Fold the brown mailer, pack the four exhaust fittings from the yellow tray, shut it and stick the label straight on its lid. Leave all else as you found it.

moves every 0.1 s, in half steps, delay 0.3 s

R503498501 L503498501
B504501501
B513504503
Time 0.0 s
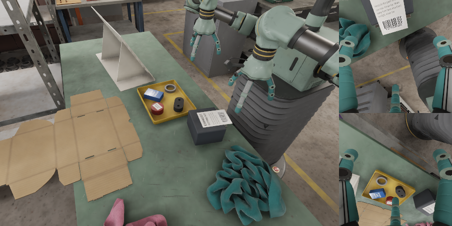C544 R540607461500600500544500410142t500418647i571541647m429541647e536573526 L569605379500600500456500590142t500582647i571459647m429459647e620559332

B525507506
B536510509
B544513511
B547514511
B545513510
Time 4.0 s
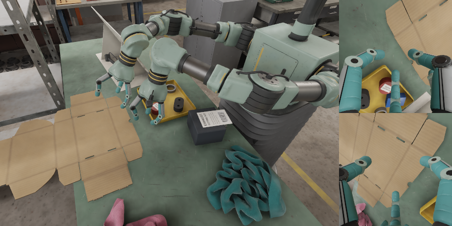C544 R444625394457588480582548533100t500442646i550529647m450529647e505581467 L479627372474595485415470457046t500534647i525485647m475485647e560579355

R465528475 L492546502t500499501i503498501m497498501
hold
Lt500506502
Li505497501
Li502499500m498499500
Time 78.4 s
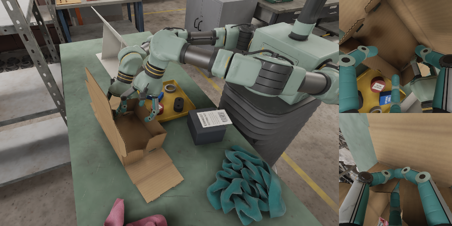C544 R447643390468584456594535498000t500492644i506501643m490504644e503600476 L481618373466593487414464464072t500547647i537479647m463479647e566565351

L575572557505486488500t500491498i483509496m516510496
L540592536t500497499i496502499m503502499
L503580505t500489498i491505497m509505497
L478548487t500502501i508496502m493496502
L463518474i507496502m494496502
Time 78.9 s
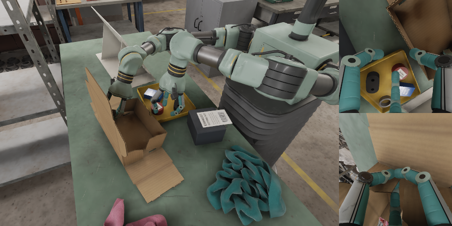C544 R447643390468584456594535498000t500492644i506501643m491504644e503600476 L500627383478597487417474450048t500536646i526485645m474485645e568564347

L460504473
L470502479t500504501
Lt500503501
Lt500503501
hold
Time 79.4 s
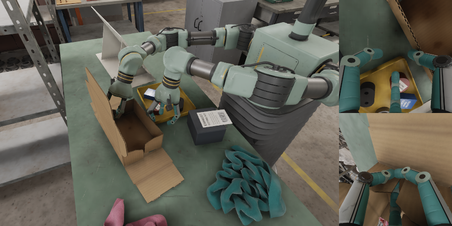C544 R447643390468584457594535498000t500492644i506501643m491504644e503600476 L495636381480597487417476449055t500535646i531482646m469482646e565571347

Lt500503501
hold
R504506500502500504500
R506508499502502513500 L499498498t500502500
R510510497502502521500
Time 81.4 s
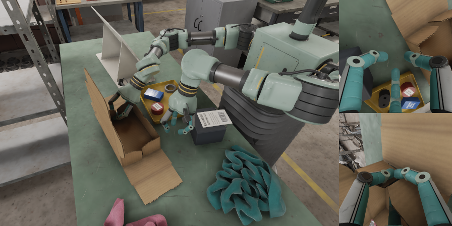C544 R448643389443571459579561496001t500491644i505501642m489502644e503603480 L509627359479597487417475449035t500527645i522487645m478488644e578565329

L494490416479558493500
L477494436473566491500
L471498450473570491500
L469500460471570492500
L471500463471570492500
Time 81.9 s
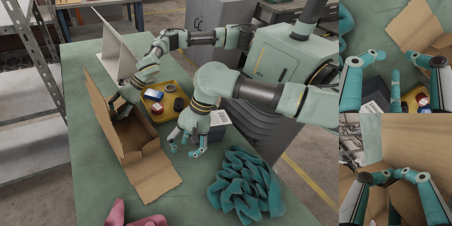C544 R448643389443571459579561496001t500491644i505501642m489502644e504603480 L514624336478596484407475473043t500530647i525485646m474485646e590562317

L472502467471570492500
L473502469474570493500
L474502470474570493500
L476502470474570493500
L477504471473572491500
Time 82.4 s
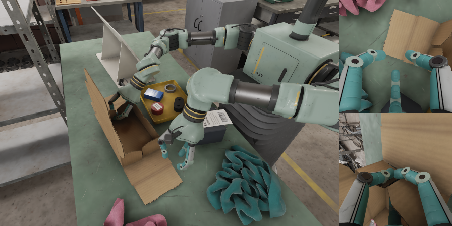C544 R448643389443571459579561496001t500491644i505501642m489502644e504603480 L507624328474594477405480525044t500530647i525485646m474485646e589561318

L479506470473572491500
L483508470473570491500
L484510468474570493500
L485516465474570493500
L483540461477562494500
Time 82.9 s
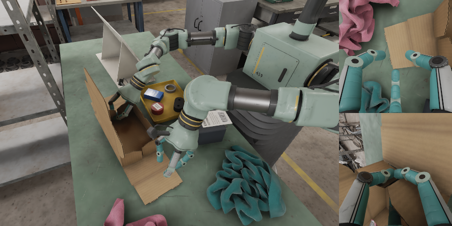C544 R448643389443571459579561496001t500491644i505501642m489502644e504603480 L502625322467591474433496574044t500530647i525485646m474485646e589562318

L483574461482548495500
L486582467487530497500
L492560479
L497526490
L501506497500502500500
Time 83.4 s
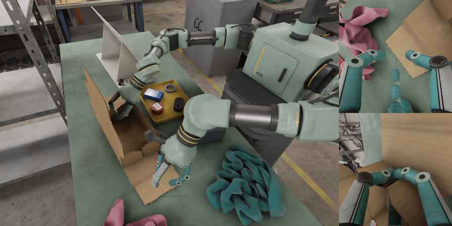C544 R448643389443571459579561496001t500491644i505501642m489502644e504603480 L498633315461589475465511593044t500530647i525485646m474485646e589566315

hold
hold
hold
hold
hold
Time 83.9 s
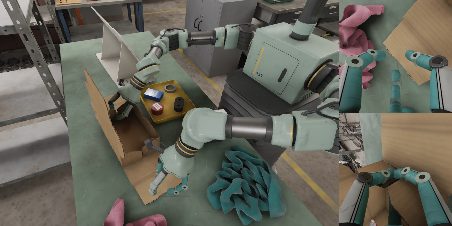C544 R448643389443571459579561496001t500491644i505501642m489502644e504603480 L497638313460588475470513594044t500530647i525485646m474485646e589571314

L502498499
L504498498
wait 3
L495522494494502496500
L488542490491504495500
L482544500
L480528514500502500500
L485508519510502506500
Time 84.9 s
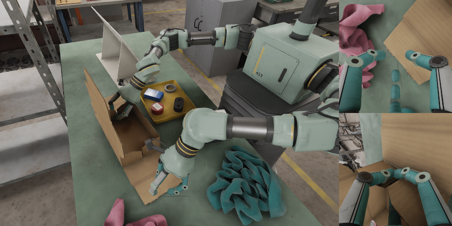C544 R448643389443571459579561496001t500491644i505501642m489502644e504603480 L498638313460588475470513594044t500530647i525485646m474485646e589571314

L492500515520500513500
L497494504529500519500t500502500m499501501
L500486500536500522500t500501500m499503501
L503478496536500522500
R502522495 L502472499529500519500m500506500
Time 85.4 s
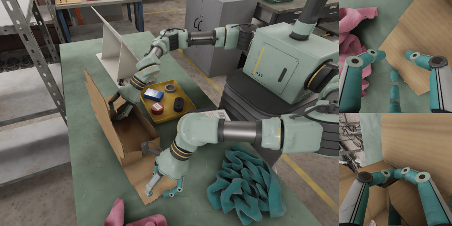C544 R448643389443571459579561496001t500491644i505501642m489502644e503603480 L494643315459588476472512595043t500529647i525485646m475482646e586575315

L501462502521500514500m501508499
L497454508m502509499
L493452517m503510499
L486452525m504511498
L483458533m504512498
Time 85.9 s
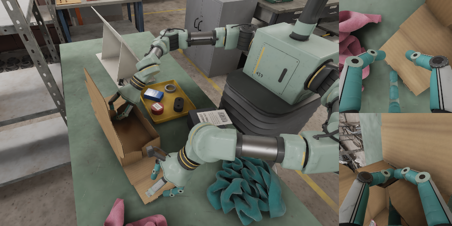C544 R448643389443571459579561496001t500491644i505501642m489502644e504603481 L494640314448585494471489595047t500530647i525485646m472479648e594579307

L482464531502502499500m505514497
L498484505496502497500
L518510473493502495500m505515497
L530540456493500495500m503515498
L530558456494500496500m501511498
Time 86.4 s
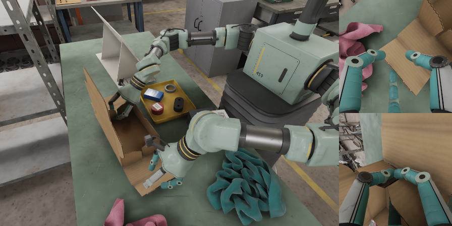C544 R448643389443571459579561496001t500491644i505501642m489502644e504603481 L493630317447584495471487595047t500530647i525485646m473478647e593575309

L522550471
Lm498495501
Lm497491502
Lm497491502
L500500500
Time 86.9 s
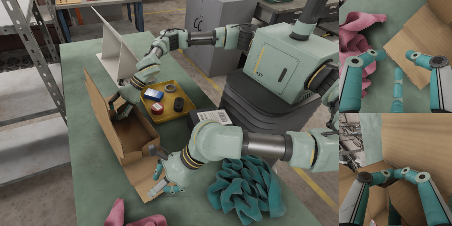C544 R448643389443571459579561496001t500491644i505501642m489502644e504603480 L496637311449586492472492596039t500530647i525485646m477495644e596577307

hold
L499510503496500497500
L495526509490500494500
L492534515487500491500
L488528521487498491500
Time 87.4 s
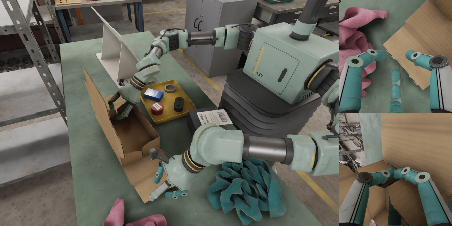C544 R448643389443571459579561496001t500491644i505501642m489502644e503603480 L497638311449586492472493596043t500530647i525485646m474486646e596578306

L488512521
L490500516500500500500
L494492510510500506500
L496482504516500510500
L499474503519500511500
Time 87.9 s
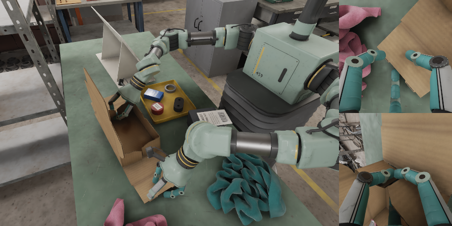C544 R448643389443571459579561496001t500491644i505501642m489502644e504603480 L495643314454587485471501596043t500530647i525485646m476485646e591578311

L498470505516500510500m499500501
L494472510
L490474516501500502500
L490478521496492502500
L495482522496480506500m501501499
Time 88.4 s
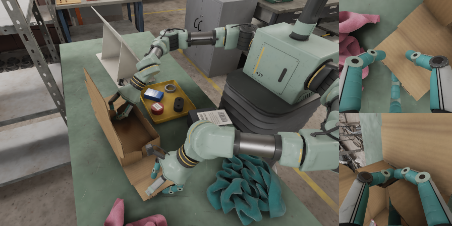C544 R448643389443571459579561496001t500491644i505501642m489502644e504603480 L494639315448585494471490595044t500530647i525485646m473485647e594579308

L503486523499468512500
L505486524502460513500m501503499
L505488520502464513500m501503499
Lm501503500
Lm500503500
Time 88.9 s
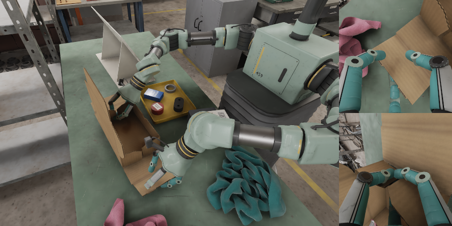C544 R448643389443571459579561496001t500491644i505501642m489502644e504603480 L493635319446583487461489592044t500530647i525485646m474483647e592575310

hold
Lm500504500
L500498500500498500500
hold
Li499498501
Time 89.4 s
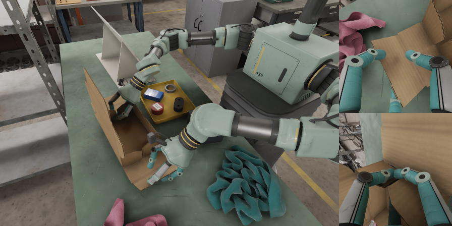C544 R448643389443571459579561496001t500491644i505501642m489502644e504603480 L493634321444581481451487586044t500530647i526486646m474484647e592574310

L502500499501498502500t500502500i501496501m498502500
L507498492499490512500
L514496484501480520500t500502500i502495500m497501500
L514494479509470522500i502495500
L511494481521464519500
L504494489525462514500
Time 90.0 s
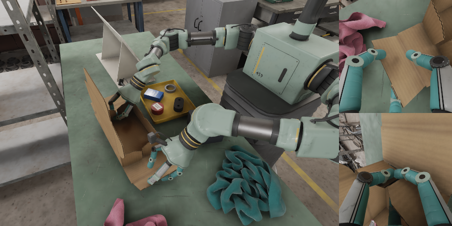C544 R448643389443571459579561496001t500491644i505501642m489502644e504603480 L494634321443580480450486586045t500532647i527486647m473485647e593574310

L498494501523466506500t500497500i498502500
L492492515513478498500t500495499i495505498m506503498
L485492528503492487500t500491497i489509496m513507496
L482492536494500483500t500487495i483511493m518511492
L481492538490506480500t500489496m514510494
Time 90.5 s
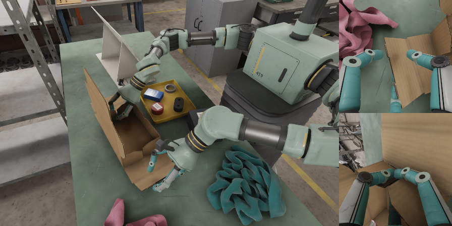C544 R448643389443571459579561496001t500491644i505501642m489502644e504603480 L495633318439575475434469568048t500531647i527483647m472484647e595576307

L486500531487512482500t500490497i488507495m512508495
L492506524483518484500t500495499i495503499m505504499
L496512520480522483500t500495499i495503499m504504499
L497514517479524484500t500499501i499501501m500502501
L497516517479524484500t500498500i497502499m502503499
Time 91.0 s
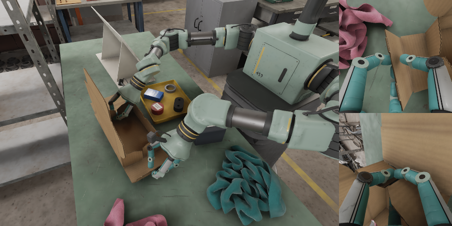C544 R448643389443571459579561496001t500491644i505501642m489502644e504603480 L493632323447580473432478570011t500517642i511494640m491493640e589573314

L499516516479524486500t500497500i496503498m503504499
L500512513486518489500t500495499i493505497m505505498
Lt500495498i492506496m506505497
Li492506495
L500500504t500493498i490507494m507506496
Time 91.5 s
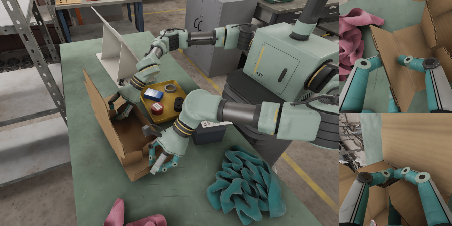C544 R448643389442571459579562496001t500491644i505501642m489501644e504603480 L492635326451582469442496581004t500512641i508494641m495495640e585571318

hold
Li490507494
Lt500493496i488508493m509507494
Lt500492496m509508494
hold
Lm510508493
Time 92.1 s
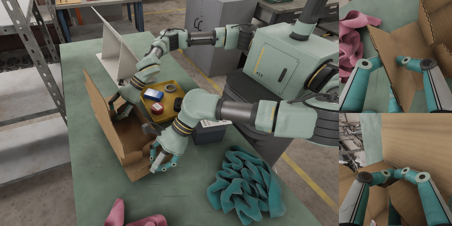C544 R448643389443571459579562496001t500491644i505501642m489502644e504603480 L492635327452582469445500584001t500510643i508494642m496495641e584571319

Li488508492
Li488508493
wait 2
L492486515489498492500
L483472529478492487500
L474456542471490481500t500491496m510508494
L469452546471488481500i488508492
L467452550473490482500m510508493
L467458550474492484500t500490495i487508492m510509493
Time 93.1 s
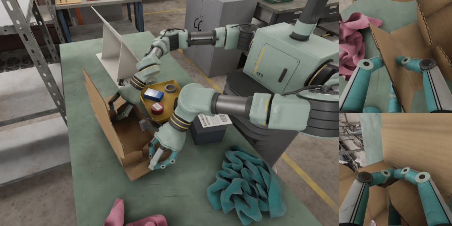C544 R448643389442571459579562496001t500491644i505501642m489501644e504603481 L491633329456581462443507582000t500509643i507495643m496495641e581569323

L464466554477492485500
L463472556477492485500
L460480560475492486500
L462486559475492486500e446558634
L472492543
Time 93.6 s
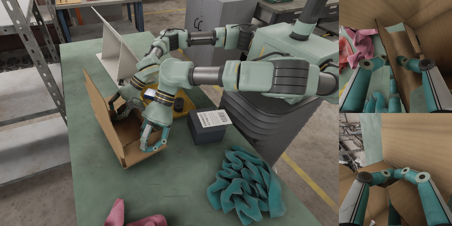C544 R448643389442571459579561496001t500491644i505501642m489501644e504603480 L484624339470577444439530574000t500509644i507496643m496495642e567563350

hold
L498496505t500489494i486508491m511510492
Lt500491495i489506493m508507494
R503522496 L504494498t500497498i496502498m503503498
L504490496t500501500i500499500m499500500
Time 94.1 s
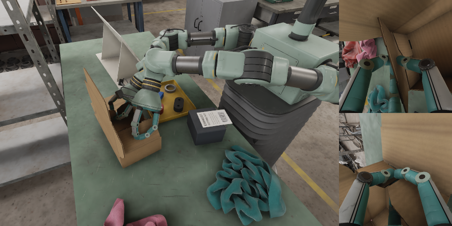C544 R448643389443571459579561496001t500491644i505501642m489501644e503603480 L479622347477572435439542567000t500510644i507496643m496495642e560570367

L511486490t500502500i502499500m498499500
L518480482t500499500i500500499m500500499
L531470471t500500499i501500499m500500499
L540458464t500503500i503498500m497499500
L548440461t500511501i510494502m488495502
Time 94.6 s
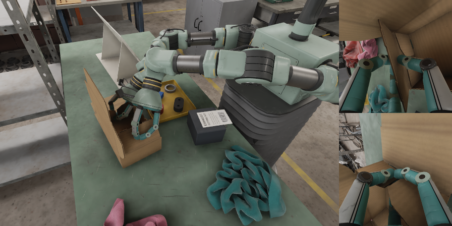C544 R448643389443571459579561496001t500491644i505501642m489501644e503603480 L479621346477572434439542567005t500512645i509495644m494494643e560569366

L548430463503496501500t500508502m489496503e539444452
L537440462517482512500t500513501i515491502m485493503e531466451
L523462457533468526500t500513501i513493501m486493502
L513482454545454536500i509495501
L511492450550450542500m493497501
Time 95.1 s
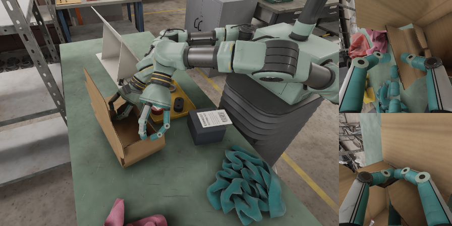C544 R448643389443571459579561496001t500491644i505501642m489501644e503603480 L487611340477572435439541567024t500521646i518490645m485490645e567558357

L512494452552448541500
L514496453553448543500
L515498454553448543500
L516502456553448543500
L519504457553448543500
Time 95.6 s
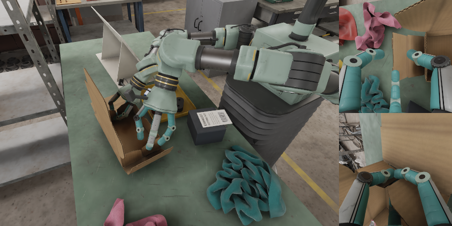C544 R448643389443571459579561496001t500491644i505501642m489501644e503603480 L490607331475584452414503550049t500533647i528484646m472484647e573557343

L519506457553448543500
L520512459553448543500
L521516461552448541500
L521522465554448540500
L520528468554448540500
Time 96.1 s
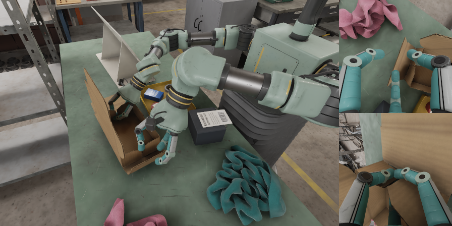C544 R448643389443571459579561496001t500491644i505501642m489501644e503603480 L493608323462588473408463510049t500533647i528484646m472484647e583562325

L518540473554446540500
L513554478553444539500
L509574487552442537500
L504588494549444531500
L502572499537460522500
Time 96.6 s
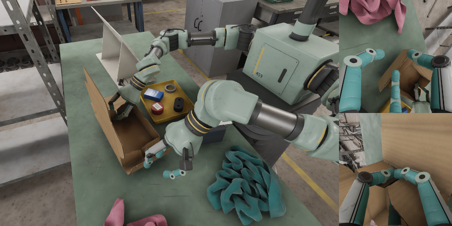C544 R448643389443571459579561496001t500491644i505501642m489501644e503603480 L496614317444582487427444460049t500533647i528484646m472484647e595575308

Lm499499500
hold
hold
Lm498497500
hold
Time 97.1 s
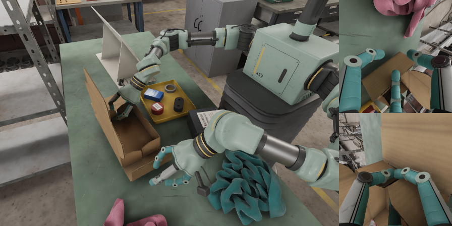C544 R448643389443571459579561496001t500491644i505501642m489501644e503603480 L497626315434574491454450427048t500533647i528484646m473485646e602592301

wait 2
L499502503502498499500m498496501
L501508506514486502500
L504514512526470503500
L507518514538458504500m498496501
L508520516542454504500i501499500m498496501
L511520517545452505500
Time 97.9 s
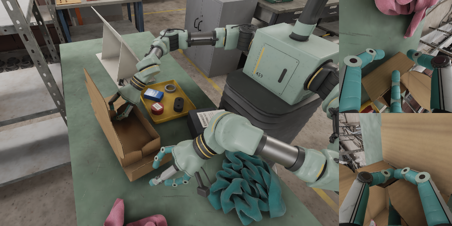C544 R448643389442571459579561496001t500491644i505501642m489501644e503603480 L497627316433574491456451425049t500533647i528484646m472484646e603593301

L512524516545452505500
L512524516546452506500
L512526516545452505500m500499500
L514526515545452505500
L517524516545452505500t500501500m501502499
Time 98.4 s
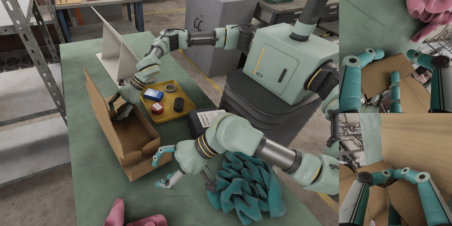C544 R448643389442571459579561496001t500491644i505501642m489501644e503603480 L499630319433574492484475404052t500533647i529483646m470482647e603599300

L517526521546454506500
L512528528541458506500t500502500i501500500m500502500
L498522537t500501500
L482512545510490502500m500501500
L471490550488510499500t500499500
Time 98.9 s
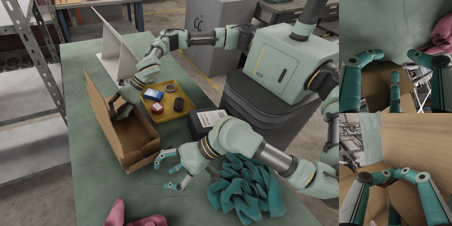C544 R448643389442571459579561496001t500491644i505501642m489501644e503603480 L502636322433574493518507402052t500534647i529483646m470482647e605607300

L468474552473526495500t500497500i498501500m503501500
L469460551462536494500t500495498i494503498m506503498
L471458550455542491500t500490497i486507496m514507496
L476462550453544490500t500485495i481511492m519511492
L475468548452544488500i485509494m515508494
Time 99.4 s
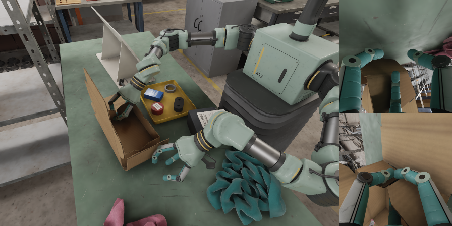C544 R448643389442571459579561496001t500491644i505501642m489501644e503603480 L499637331432573493524513404051t500534647i530483647m471484647e600609304

L477474547451542486500t500507503i509495504m490493504
L476478546450540485500t500513504i515491506m481488507
L477482545451540482500i515491506m477485508
L477486543450540480500m484489504
L476494546451538477500t500504500i505497500m482485503
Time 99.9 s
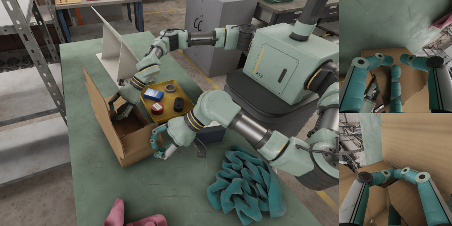C544 R448643389442571459579561496001t500491644i505501642m489501644e503603480 L493630341435575488491477403026t500524644i517490643m483491643e588595311

L476498546452536479500i503498500m481483503
L483502533465526484500m485485502
Lm493489500
Lm499493500
Lm503496500
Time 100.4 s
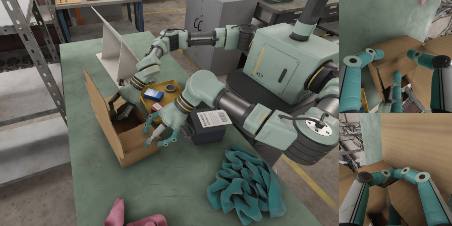C544 R448643389442571459579561496001t500491644i505501642m489501644e504603480 L489627349441578479464451420056t500534646i529483647m464483647e580585319

Lm506498500
Lm509500500
Lm510502500
Lm511504499
Lm511505499
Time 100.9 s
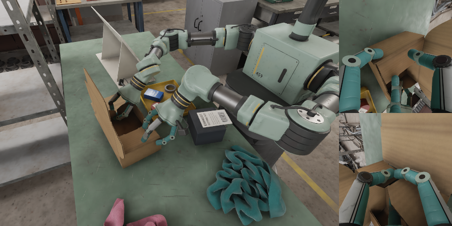C544 R448643389442571459579561496001t500491644i505501642m489501644e503603480 L487627351442578476457446427063t500535646i531483647m458475648e577583322

Lt500503500i501498499m509503498
L498500496500498500500m507502499
L493500495500494500500m505502499
L488500493502492499500t500503500i504496500m501500499
L486498489503490501500m499499499
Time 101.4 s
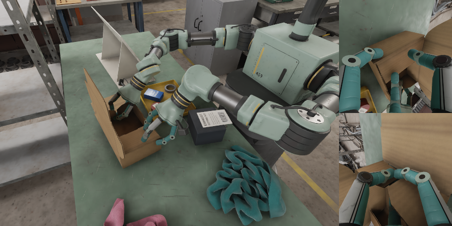C544 R448643389442571460579561496001t500491644i505501642m489501644e503603480 L487627351442578476457446427057t500535646i531483647m467480647e577583322

L487498491i504497501
L493498495i501500501m497498501
Lm497498501
Lm496499501
Li499501500
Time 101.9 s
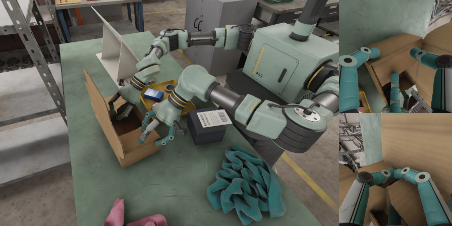C544 R448643389442571459579561496001t500491644i505501642m489501644e503603480 L485627350443578475461447424062t500540646i535479646m469481645e576583324

Lm496498501
hold
L499500498500498500500t500503500i502499499m495496501
L496500496502496499500i502499500m495496501
L490498494502494499500t500505501i504498500m493495501
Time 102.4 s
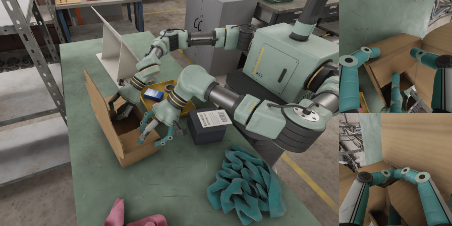C544 R448643389442571459579561496001t500491644i505501642m489501644e503603480 L485627350443578474462447424064t500540646i535479647m466481646e576583324

L488498493503492501500m494495500
L487498491503490501500t500505500i504498500m493494500
L488500493503490501500m494495500
L490508494501490497500t500502500m497497500
L497526499495488489500m499499500
